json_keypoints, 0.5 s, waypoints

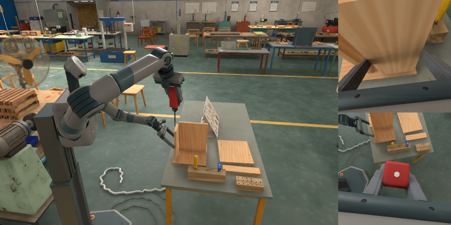R 599 -267 785, 29 41 -86, 82 -57 0, 42. L 665 282 171, 70 -20 -69, -28 -96 0, 125. Base. Camera 459 -1311 1220, 9 89 -44, 99 -11 -1
{"right": {"points": [564.9, -316.8, 889.2, 574.2, -249.7, 785.5, 624.7, -285.1, 785.4]}, "left": {"points": [581.8, 305.5, 253.9, 645.0, 212.0, 170.8, 685.3, 351.1, 171.2]}, "base": [0.0, 0.0, 0.000]}

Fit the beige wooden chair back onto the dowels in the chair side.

{"right": {"points": [567.1, -316.3, 889.7, 580.5, -252.2, 785.8, 622.8, -281.9, 785.8]}, "left": {"points": [581.9, 305.2, 244.7, 645.2, 216.8, 160.5, 682.8, 345.9, 160.6]}, "base": [0.2, 0.0, 0.000]}
